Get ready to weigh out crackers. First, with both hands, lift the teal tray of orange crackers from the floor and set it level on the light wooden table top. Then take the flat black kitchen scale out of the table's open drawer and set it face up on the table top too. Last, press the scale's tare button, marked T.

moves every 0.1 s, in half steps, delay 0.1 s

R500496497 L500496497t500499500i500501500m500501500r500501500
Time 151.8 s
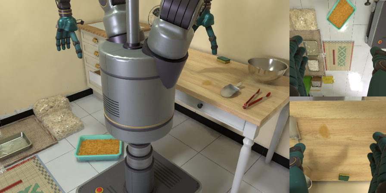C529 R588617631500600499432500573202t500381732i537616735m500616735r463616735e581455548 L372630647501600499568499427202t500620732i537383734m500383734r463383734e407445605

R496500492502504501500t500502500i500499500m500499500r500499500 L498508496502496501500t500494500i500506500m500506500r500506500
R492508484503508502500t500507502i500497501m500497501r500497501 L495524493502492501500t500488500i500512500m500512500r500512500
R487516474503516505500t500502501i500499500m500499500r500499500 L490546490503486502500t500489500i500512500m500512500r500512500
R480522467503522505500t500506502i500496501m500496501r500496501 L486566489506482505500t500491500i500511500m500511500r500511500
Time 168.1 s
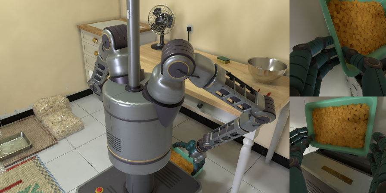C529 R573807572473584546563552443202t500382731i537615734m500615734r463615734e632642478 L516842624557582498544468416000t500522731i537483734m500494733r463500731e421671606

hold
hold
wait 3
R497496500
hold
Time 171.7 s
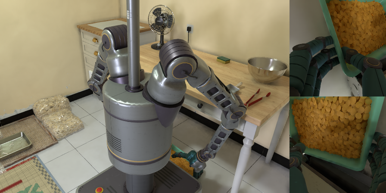C529 R574838577463584539564554445202t500382731i537614734m500613734r463612735e612658509 L516842625557582499544468416000t500522731i537483735m500493733r463500731e420671606

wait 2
R491490508
R486486512
R481482508501500498500 L504490495501504496500
R480476502504502498500 L508490493
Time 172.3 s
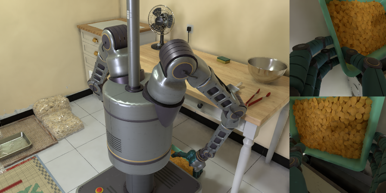C529 R573837577463585539564553444202t500382731i537616734m500614734r463613734e612657509 L515842625557582499544468416000t500521731i537482735m500493733r463500731e420670606

R481466498505504497500 L511490493501504493500
R482456494505504497500 L512488491501504493500
R481454492506504499500 L509490492502506494500
R484458495r500496501 L509490492i500511496m500513495r500505498
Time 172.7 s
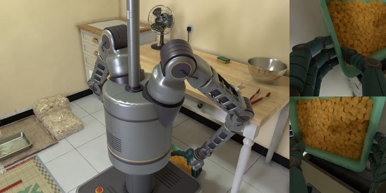C529 R571831576468585541564552443202t500382731i537617733m500615733r463614734e618656499 L515842625558581498542468415000t500520731i537480736m500493733r463500731e420671606

R487468500506502502500 L508490493502504494500
R489474504i500492503r500497501
hold
hold
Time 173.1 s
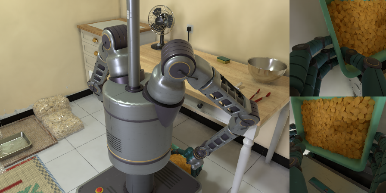C529 R569826574468585543563553443202t500382731i537618733m500616733r463614734e622655489 L515841626559581497541468415000t500520731i537479736m500493733r463500731e420671605

hold
R489478514 L507482495502500497500
R483466522504498501500 L502470501505500497500
R471460541506498499500 L491464518510498497500i500513494
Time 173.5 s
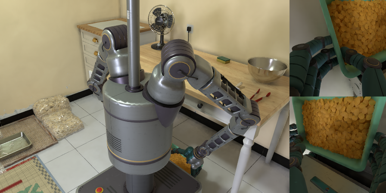C529 R569824575468584543563553443202t500382731i537618733m500616733r463614734e622654489 L515840626558581498542468415000t500520731i537479736m500493733r463500731e419671605

R458464556506498499500 L482466532512496497500
R449466572508498499500 L473470550518494496500
R449466574511498499500 L472470552519492495500t500481492i500516494m500512496
R464450556513496500500 L487458533522490495500
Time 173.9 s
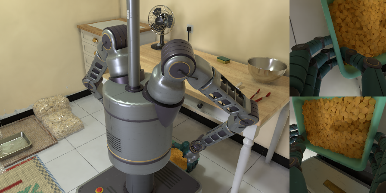C529 R563819586468583546564554446202t500382731i537618733m500617733r463615733e622654490 L509835637557582509546477414000t500519731i537478736m500492733r463500731e412666606

R487432526514496501500 L506440502522488495500
R513420493513496503500 L532426469519488495500
R527418473513494506500 L544424451517488495500
R534420463509494507500 L551426441514490496500
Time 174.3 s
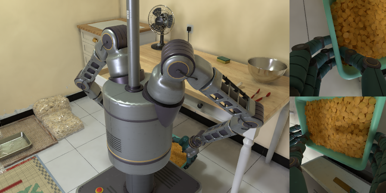C529 R563806588468580551566557451202t500382731i537618733m500617733r463616733e625653483 L508824639554581524554488417000t500518730i537477737m500492734r463499731e401663600

R534424460509492507500r500494502 L551428438512494494500
R535428459 L553430435509494495500i500519492m500514495r500507498
R535430456503494505500 L556430432508494493500
R536430454502494504500 L557430430508496493500
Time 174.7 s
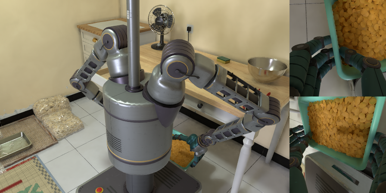C529 R573793579465577553567560456202t500382731i537617733m500617733r463616733e634640472 L516811628550581531560494421000t500517730i537476738m500492734r463498732e395661596

R536430454502492504500 L556432432508496493500
R533430452 L556432432508496493500e502524458
R531430448502496504500 L554432431508498493500e513518487
R526432444502498504500 L554430431508502493500e517516495
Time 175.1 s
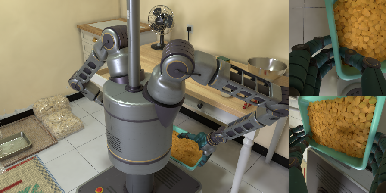C529 R582780567464577552568560458202t500382731i537617733m500617733r463617733e642624464 L525798615548580535564496423000t500517730i537476738m500492734r463498732e394662593

R522432443502500504500 L552430431e512518484
R516430441501502506500 L548430436507504495500e509518479
R511432437501502506500 L546432435507508495500e512518484
R505434435501506506500 L545434436504510495500e513514490
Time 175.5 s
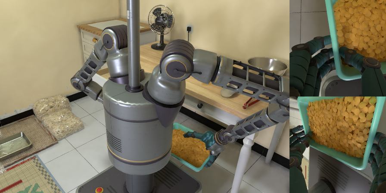C529 R589767554466577553567560456202t500382731i537617733m500617733r463617733e645610451 L533786603548580536563497422000t500517730i537476738m500492734r463498732e396662596

R501434434501508506500 L543434439502512494500
R494434434502510507500 L540434440502516494500
R489438436501510508500 L537438443504516495500
R485450448501510508500 L531448454504514495500
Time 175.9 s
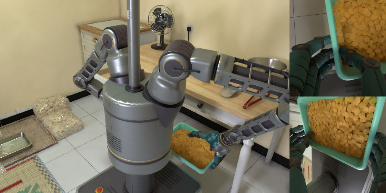C529 R592755538469578555562560450202t500382731i537618733m500617733r463617733e643598433 L540774591550581530555496417000t500517730i537476738m500492734r463498732e399661600

R485462468502506507500 L524460466502512494500e513506500
R486476489503502505500 L514476478
R489486504
hold
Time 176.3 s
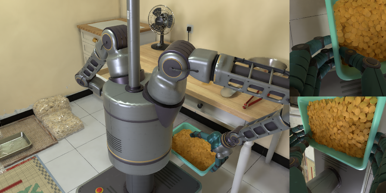C529 R592750530472578556559560446202t500382731i537618733m500617733r463617733e640592420 L542768586551582526551496414000t500517730i537476738m500492734r463498732e401660604

hold
L509490489505502494500
hold
R487490510
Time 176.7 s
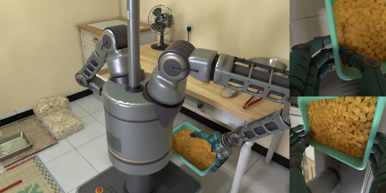C529 R592750530471578556559561446202t500382731i537618733m500618733r463617733e640592420 L543769586551582526550496414000t500517730i537476738m500492734r463498732e401660605

hold
hold
hold
hold
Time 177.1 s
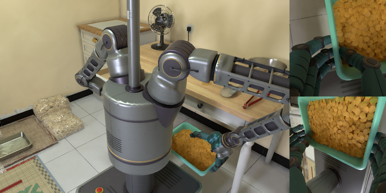C529 R592750530471578556559561446202t500382731i537618733m500618733r463617733e640592420 L543769586551582526550496414000t500517730i537476738m500492734r463498732e401660604

hold
R480464497502504504500 L510464485502506494500
R470440479499508507500 L511440476501514496500
R458422457498516509500 L513420464497522498500e519462553
